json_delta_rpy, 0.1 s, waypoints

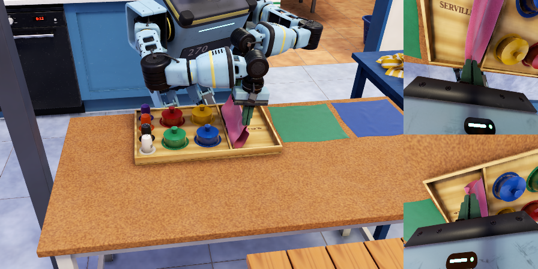R 554 -147 111, -3 -9 -100, -44 -89 9, 2. L 375 -57 110, -3 -8 -100, -45 -89 9, 2. Base. Camera 1418 -899 838, -69 46 -57, 55 83 0

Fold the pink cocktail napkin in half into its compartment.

{"right": {"position": {"x": 11.8, "y": 24.0, "z": -20.2}, "rotation": {"roll": -3.7, "pitch": 1.8, "yaw": -0.2}, "grip": 0.03}, "left": {"position": {"x": 11.4, "y": 23.6, "z": -19.9}, "rotation": {"roll": -3.8, "pitch": 1.8, "yaw": 0.0}, "grip": 0.03}, "base": {"forward": -0.6, "left": -0.1, "turn_left": 0.0}}
